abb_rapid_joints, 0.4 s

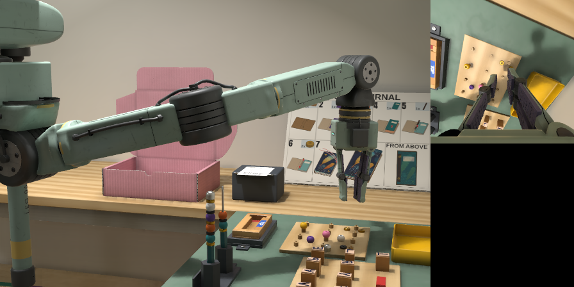R joints 6 103 -86 56 -81 101 -58, 821 255 94, -1 -1 -100, 94 34 -1, 20. Torso joints 568. Camera 898 -979 369, -28 95 -14, 96 29 0
MoveAbsJ [5.8,103.1,-86.2,56.4,-80.9,101.0,-58.2], vmax, fine, tool0;
g_MoveTo 20.4;
Set_torso [567.8];

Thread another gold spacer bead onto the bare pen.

MoveAbsJ [2.8,99.9,-88.0,51.1,-83.5,97.6,-69.2], vmax, fine, tool0;
